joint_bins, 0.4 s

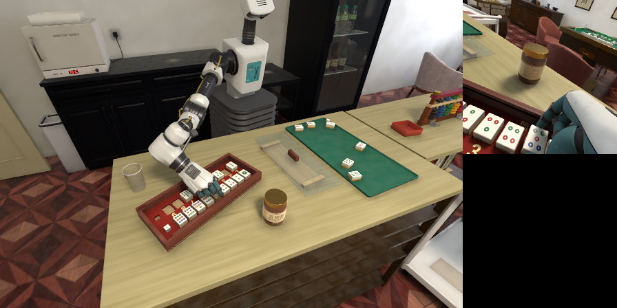R joints 63 44 52 71 -87 -29, 610 -496 44, 2 39 -92, 96 25 13, 21, tips 15 22 124, 15 70 125, 6 45 62, -10 43 56, -22 42 51. Torso joints 203. Base. Camera 1128 -711 611, -70 39 -60, 50 87 -3

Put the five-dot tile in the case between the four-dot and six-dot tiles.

117 128 139 127 135 132 16 128 128 128 128 128 128 128 128 128 128 128 128 128 128 128 128 128 128 128
